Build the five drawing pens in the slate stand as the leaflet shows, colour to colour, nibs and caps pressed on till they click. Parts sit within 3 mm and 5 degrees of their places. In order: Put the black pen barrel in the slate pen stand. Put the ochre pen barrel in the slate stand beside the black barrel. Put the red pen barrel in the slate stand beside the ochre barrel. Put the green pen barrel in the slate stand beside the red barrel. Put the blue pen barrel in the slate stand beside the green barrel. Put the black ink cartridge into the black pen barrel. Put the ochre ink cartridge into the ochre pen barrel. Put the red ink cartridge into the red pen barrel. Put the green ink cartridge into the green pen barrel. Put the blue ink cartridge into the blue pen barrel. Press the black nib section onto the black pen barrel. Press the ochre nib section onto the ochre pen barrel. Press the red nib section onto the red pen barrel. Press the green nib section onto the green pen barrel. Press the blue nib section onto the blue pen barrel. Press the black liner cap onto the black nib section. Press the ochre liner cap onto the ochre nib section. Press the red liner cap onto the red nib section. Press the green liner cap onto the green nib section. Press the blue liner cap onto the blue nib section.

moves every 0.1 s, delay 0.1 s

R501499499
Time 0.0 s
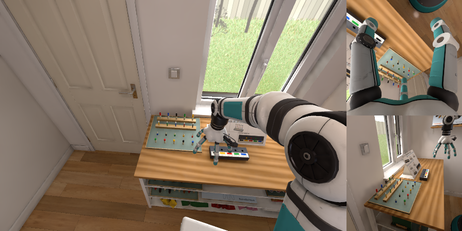C543 R547654360500600500404500527158t500410647i585472647m553573647r447573647l415472647e552537274

R501499499500502500500t500504500i496501500m498497500r502497500l504501500
R501499500500505500500t500507500i493502500m496494500r504494500l507502500
R502499502500508500500t500510500i491503500m494492500r506492500l509503500
R502499503500512500500t500510500i491503500m494492500r506492500l509503500
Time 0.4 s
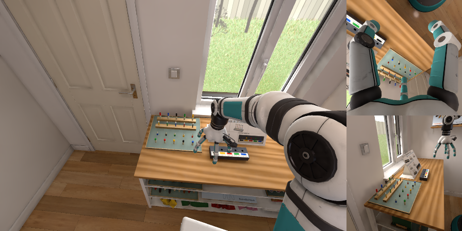C543 R547654361500600500405500532152t500416647i580474647m549568647r451568647l420474647e552537274

R502499504500515500500t500508500i491503500m494492500r506492500l509503500
R503499504501517500500t500506500i490503500m494492500r506492500l510503500
R503499505501518500500t500505500i490504500m494491500r506491500l510504500
R503499505500518500500t500506500i490504500m494491500r506491500l510504500
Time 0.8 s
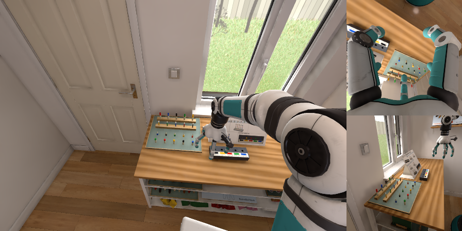C543 R548654363500600500417500556125t500428647i566478647m541556647r459556647l434478647e552538276

R502499505500518500500t500507500i490503500m494491500r506491500l510503500
R502499505500518500500t500507500i489503500m493491500r507491500l511503500
R503499505500518501500t500508500i489503500m493491500r507491500l511503500
R503499505500518501500t500508500i489504500m493491500r507491500l511504500
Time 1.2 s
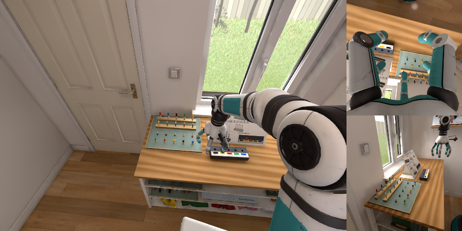C543 R548654366500600500436500577101t500437647i553482647m533545647r467545647l447482647e552539279

R503499505501518500500t500509500i489504500m493491500r507491500l511504500
R502499505501518500500t500508500i489504500m493491500r507491500l511504500
R502499505500518500500t500509500i489503500m493491500r507491500l511503500
R503499505500518500500t500510500i489503500m493490500r507490500l511503500
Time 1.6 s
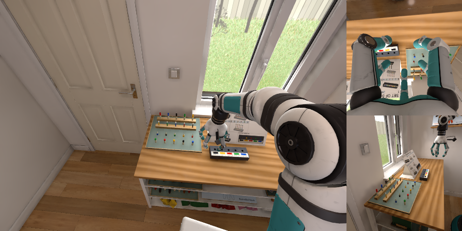C543 R549654369500600500460500592075t500448647i540487647m525534647r475534647l460487647e553540281

R503499505500519500500t500511500i489503500m493490500r507490500l511503500
R502499505500519500500t500511499i489504499m493490499r507490499l511504499
R502499505500518500500t500511499i489504499m493491499r507491499l511504499
R503499505500518500500t500510500i494502500m497495500r503495500l506502500
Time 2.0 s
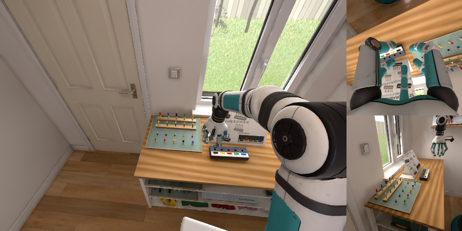C543 R550654372500600500484500599050t500460647i529491647m517524647r483524647l471491647e553541283

R503499504501516500500t500511500i495502500m497496500r503496500l505502500
R503499503501514500500t500511500i496501500m498497500r502497500l504501500
R502499502500511500500t500506499i498501499m499499499r501499499l502501499
R501499501500507500500t500508497i486504494m492488494r508488494l514505494
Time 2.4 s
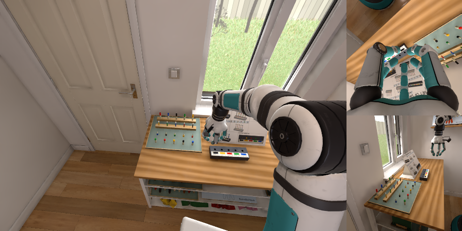C543 R550654374500600500509500600032t500474646i522493647m514519646r486519646l478493647e553542285

R501499500500504500500t500501500i499500500m499499500r501499500l501500500
Rt500501501
Rt500508497i491503495m494492495r506492495l509503495
Rt500500501i503499501m502502501r498502501l497499501
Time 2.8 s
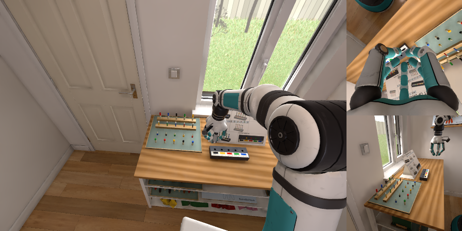C543 R551654374500600500513500599021t500479645i517494645m510514645r490514645l483494645e553542285

Rt500501500i499501500m500499500r500499500l501500500
Rt500497502i507498503m505506503r495506503l493498503
Ri504499502l496499502
R501498498
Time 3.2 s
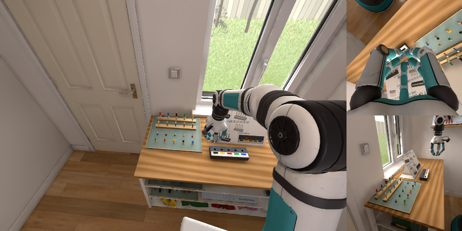C543 R551654374500600500513500599025t500478646i519494646m512516646r488516646l481494646e553542285

Rm501502501r499502501
hold
R501499498
hold
B501501501
B506506504
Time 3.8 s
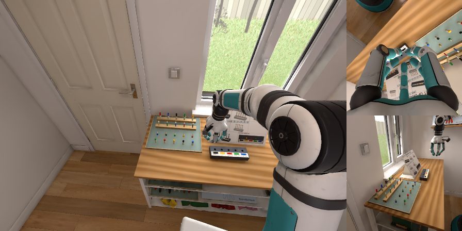C543 R551654374500600500513500599028t500478646i520493647m513518646r487518646l480493647e553542285

B514516511
B522526518
B530535523
B535541527
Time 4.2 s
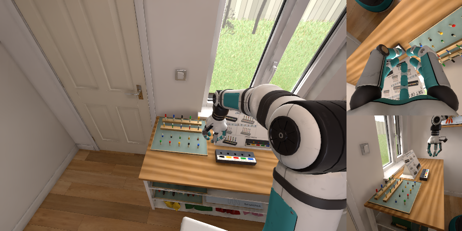C543 R550654375500600500513500599028t500478646i520493647m513518646r487518646l480493647e554542283

B538545531
B539546532
B537544530
B533539527
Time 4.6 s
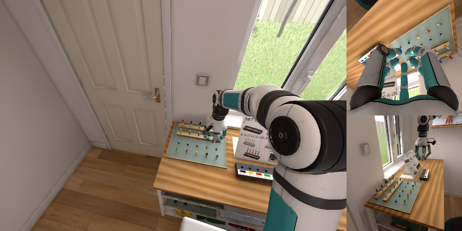C543 R551654374500600500513500599028t500478646i520493647m513518646r487518646l480493647e553542284

B528532523
B521524517
B512514510
hold
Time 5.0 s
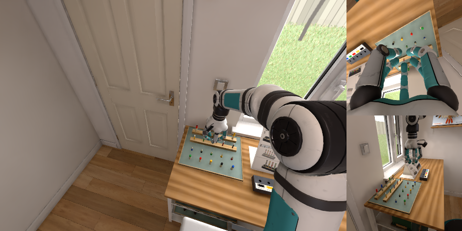C543 R551654373500600500513500599028t500478646i520493647m513518646r487518646l480493647e554541283

hold
hold
hold
hold
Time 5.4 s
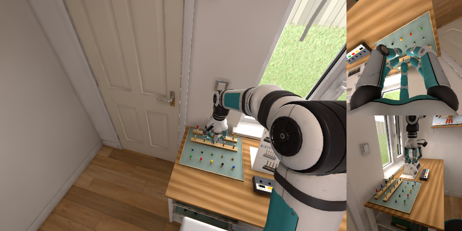C543 R551654374500600500513500599028t500478646i520493647m513518646r487518646l480493647e553542285

hold
hold
hold
R501500499
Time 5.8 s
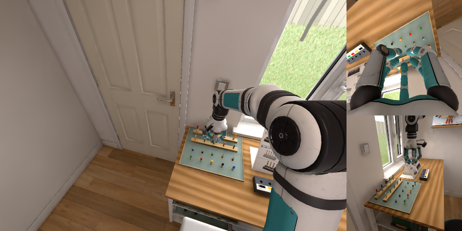C543 R551654374500600500513500599028t500478646i520493647m513518646r487518646l480493647e553542285

R500506499e500507501
R500514499e500515500
R501520498e500521501
R501524498e500522502
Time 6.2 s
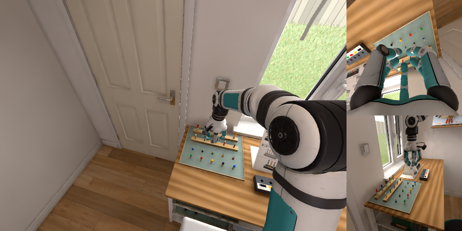C543 R551655374500600500513500599028t500478646i520493647m513518646r487518646l480493647e553542285

R501523498e500522502
R501521499e500521501
R501518499e500520500
R501519499e500520501
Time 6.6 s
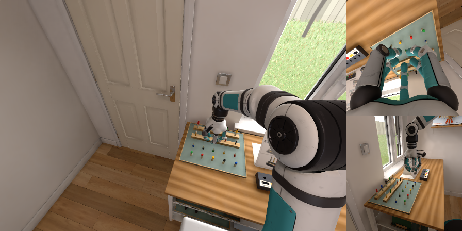C543 R551656374500600500513500599028t500478646i520493647m513518646r487518646l480493647e553542285

R501518499e500520501
R501514499e500519498
Re500512497
R500500498
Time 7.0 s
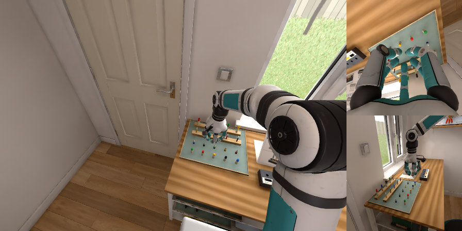C543 R551654374500600500513500599028t500478646i520493647m513518646r487518646l480493647e553542284

hold
hold
hold
hold
B505503497
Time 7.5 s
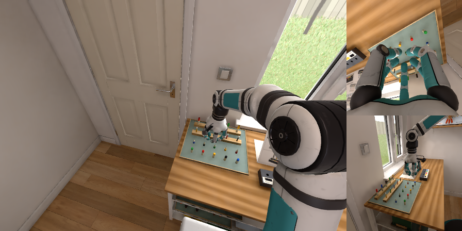C543 R551654374500600500513500599028t500478646i520493647m513518646r487518646l480493647e553542285

B511506493
B513507491
B508504495
hold
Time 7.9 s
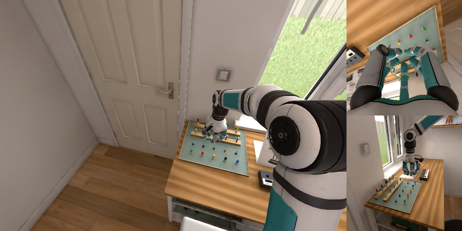C543 R550654374500600500513500599028t500478646i520493647m513518646r487518646l480493647e553542285

hold
hold
hold
hold
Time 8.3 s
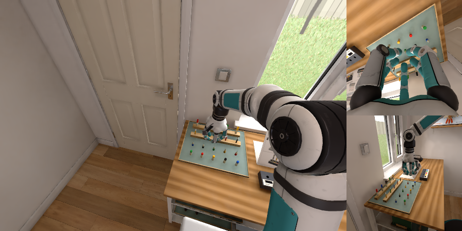C543 R551654374500600500513500599028t500478646i520493647m513518646r487518646l480493647e553542285

hold
hold
R504500506
R508502516
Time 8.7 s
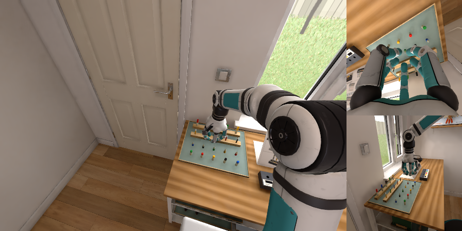C543 R551654374500600500513500599028t500478646i520493647m513518646r487518646l480493647e553542285

R513505526501500500500
R517506534
R520507540
R522509545502500499500
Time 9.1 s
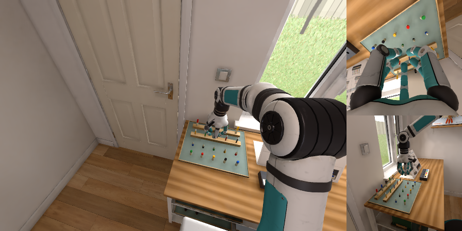C543 R556656388500600500513500599028t500478646i520493647m513518646r487518646l480493647e555550298

R522511547
R523512546502500500500
R523514546503499500500
R522516545
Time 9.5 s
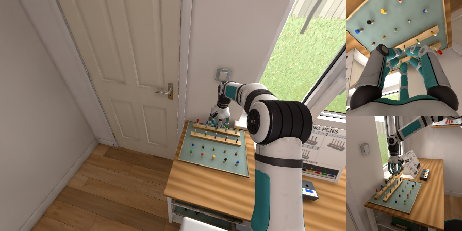C543 R565661406501600502513498599028t500478646i520493647m513518646r487518646l480493647e558561310

R520519541502500499500
R518521538502500499500
R515524531
R511526523502500500500
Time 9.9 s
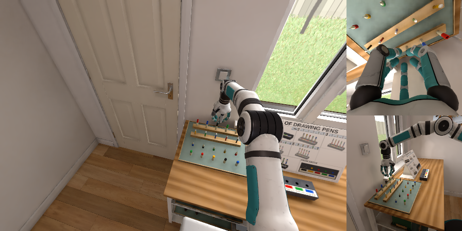C543 R574671427501600504512496599028t500478646i520493647m513518647r487518647l480493647e563589326

R507522513
R503515505502500499500
R501508501
hold
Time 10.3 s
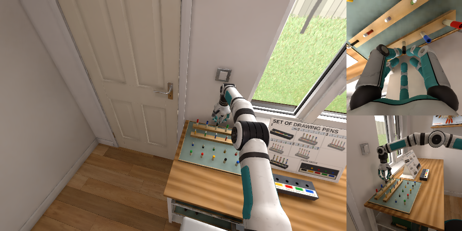C543 R576680432502600505512495599028t500478646i520493647m513518646r487518647l480493647e564598329

hold
hold
R501510498t500502500i498501500m499498500r501498500l502501500
R501521498t500505500i495501500m497496500r503496500l505501500
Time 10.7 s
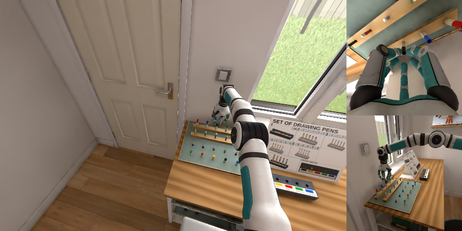C543 R576681433502600506512494599028t500478646i520493647m513518647r487518647l480493647e564598329

R501523498
R500516498t500505500i495502500m497496500r503496500l505502500
R500508498t500505500i495502500m497496500r503496500l505502500
Rt500505500i495502500m497496500r503496500l505502500
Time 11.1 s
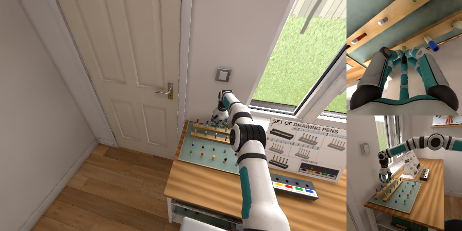C543 R576690433502600506512494599016t500485647i515495647m510513647r490513647l486495647e564602330

Rt500505500i494502500m497496500r503496500l506502500
Rt500505500i494502500m497495500r503495500l506502500
Rt500502499i496501498m498497498r502497498l504501498
Rt500504496i492502494m495493494r505493494l508502494
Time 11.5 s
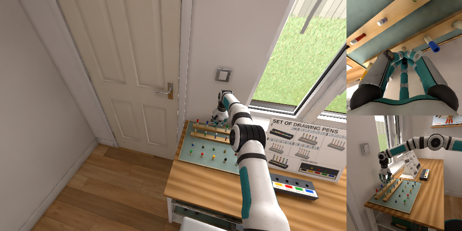C543 R576690433502600506512494599010t500488648i512496648m508511648r492511648l488496649e564602330

Rt500508494i488504491m492490491r508490491l513504491
Ri487504491m492490492r508490492l513504491
R501497498i489504493m493491494r506491494l512504493
R501489498t500506497i490504494m494492495r505492495l511504494
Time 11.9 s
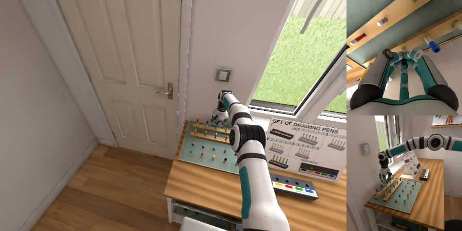C543 R576690433502600506512494599008t500488646i511496646m507510646r493510646l489496647e564602330

R501480498i491503495m495493495r505493495l510504494
R503470494
R507463488t500505497i492503495m495493495r505493495l509503494
R514464475499500501500m495494496r504493496l509503495
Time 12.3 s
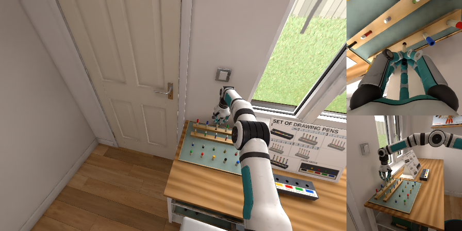C543 R578678430502600506512494599008t500488646i511496646m508510646r493510646l489496647e564592327

R520471464r504494496
R524479458
R525485455
R526489454t500505498i493502496l509503495
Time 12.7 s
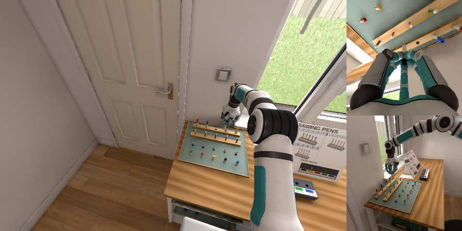C543 R587669414501600506512494599009t500488646i511497646m507510646r492510646l489496647e568571316

R526492454499500500500m496494496
R526494454
R526496454
R527497454499500500500m496494497r504494497
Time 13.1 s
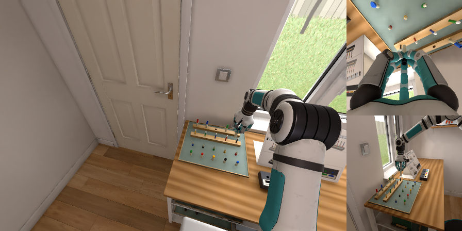C543 R599666394501600505512495599009t500488646i511496646m508510646r492510646l489496647e572557303

R527498454
R526498454498500500500
R526499454
R526499454
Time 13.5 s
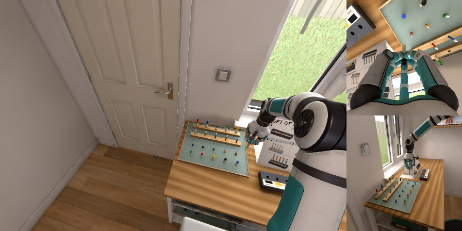C543 R611666374501600504512496599009t500488646i511496646m508510647r492510647l489496647e575550292

R526499454
R526499454
R526499454499500500500
R523499459
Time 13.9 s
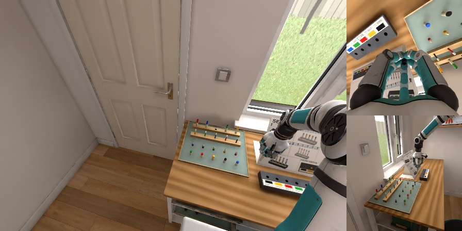C543 R622666354501600504512496599009t500488646i511496646m508510647r492510647l489496647e577544282

R519500467
R513500476499500500500
R508499484
R504499492
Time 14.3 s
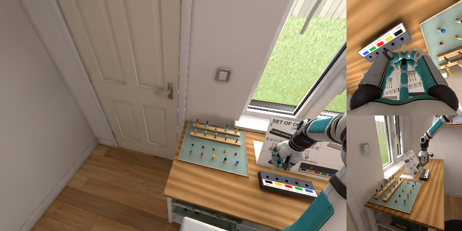C543 R629666344500600503512497599009t500488646i511496646m508510647r492510647l489496647e578543277

R501499497
hold
hold
hold
R501509501
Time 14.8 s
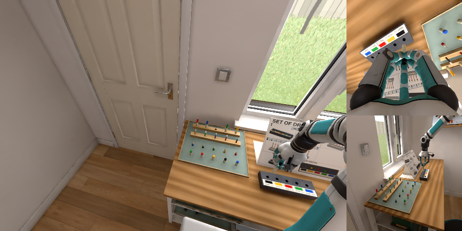C543 R629666343501600503512497599009t500488646i511496646m508510647r492510647l489496647e579542277

R502520503
R502526502
R501526500
R500523499
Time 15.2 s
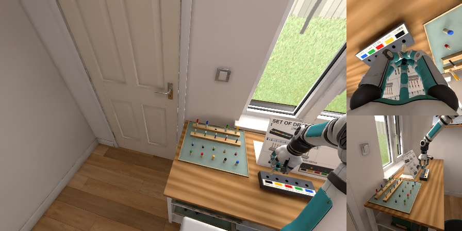C543 R630677344500600502512498599009t500488646i511496646m508510647r492510647l489496647e583546282

R500518499
R499515499
R499514498
R499513498
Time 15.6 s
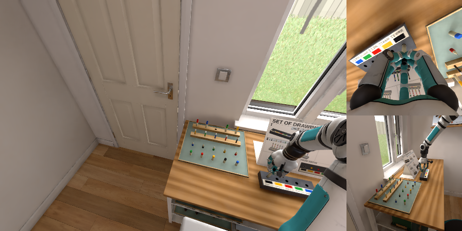C543 R630684344501600502512497599009t500488646i511496646m508510647r492510647l489496647e585549286

R499512498
R499511498
R499508499t500505497i494502497m495494496r504493496
R499504499
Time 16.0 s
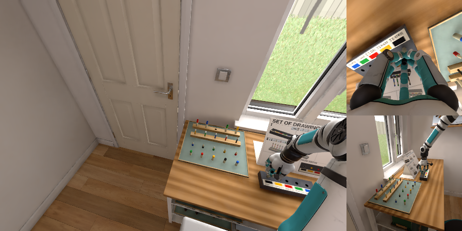C543 R629689344501600503512497599009t500488646i511496646m508510647r492510647l489496647e587551288

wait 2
Rt500503499i497501499m498497498r502497498l505501498
R500500498t500500501i499500500m500500501r500500501l500501500
Rt500499500i501500500m500501500r500501500l499500500
R500500499r499501499
R500499499t500499499i501500499m501501499r499501499l499500499
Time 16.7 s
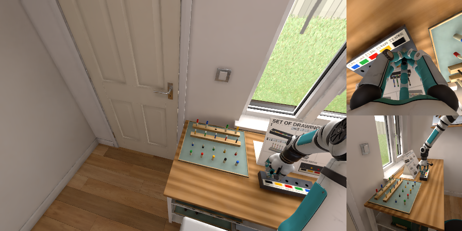C543 R629689344501600503512497599011t500487647i512496647m508511647r492511647l487496647e587551288

R500497499t500499500i501499500
R500490499t500495500i505498500m503504500r497503500l495498500
R498483500t500492500i508497500m504506500r496506500l492497500
R491478506
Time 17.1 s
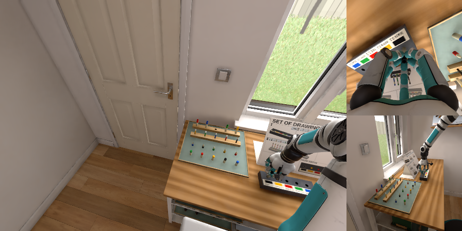C543 R629687344501600503512497599017t500484646i515495647m510514647r490513646l485495646e586550287

R483478515
R481485530
R483495543501500500500
R485500549
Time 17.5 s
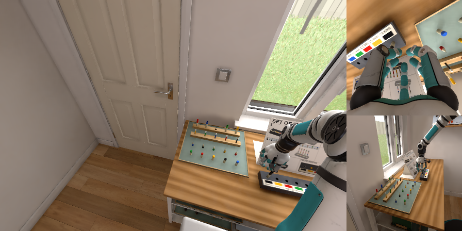C543 R622680356501600503512497599027t500478646i521493647m513518647r487518646l479493647e581550289

R486499549
R487498549501500500500
R487499549
R487499549
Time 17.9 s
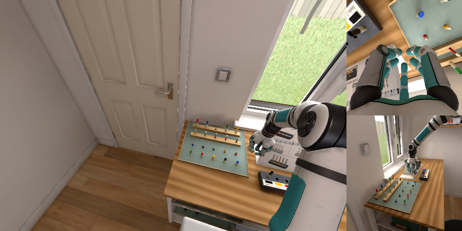C543 R615680378501600503512497599028t500478646i521493647m513518647r487518646l479493647e580558301

R487499549502500500500
R487499549
R487499549
R487499549
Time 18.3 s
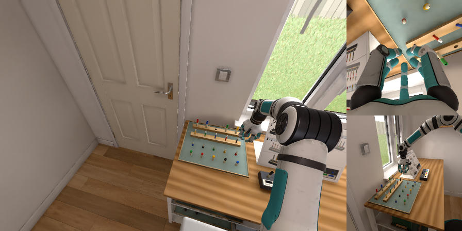C543 R610679398501600504512496599028t500478646i521493647m513518647r487518646l479493647e578566309

R489500547
R499501542502500500500
R509502536
R511504525
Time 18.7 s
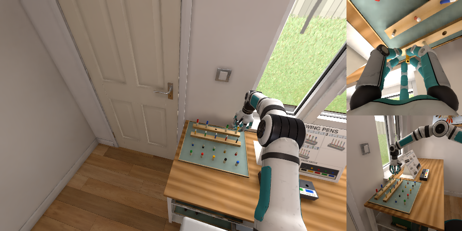C543 R608680420501600505512495599028t500478646i521493647m513518647r487518646l479493647e578588323

R507506514
R504503505
hold
hold
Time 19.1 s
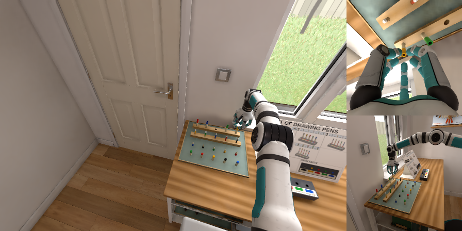C543 R610682424501600505512494599028t500478646i521493647m513518647r487518646l479493647e579596325

R500499499
hold
R500501499t500501500i498501500m499498500r501499500l502501500
R500509499t500504500i495502500m497496500r503496500l505502500
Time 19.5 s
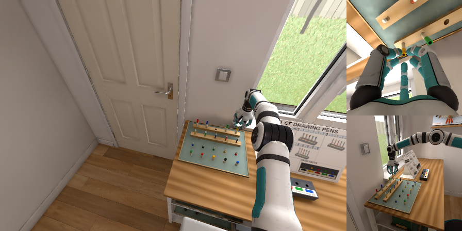C543 R610682424501600506512494599027t500479646i521493647m513518647r487518646l479493647e579596325

R501517499t500504500m497496500
R501518499t500504500i495502500m497496500r503496500l505502500
R501513499t500504500i495502500m497496500r503496500l505502500
R500506498t500504500i495502500m497496500r503496500l505501500
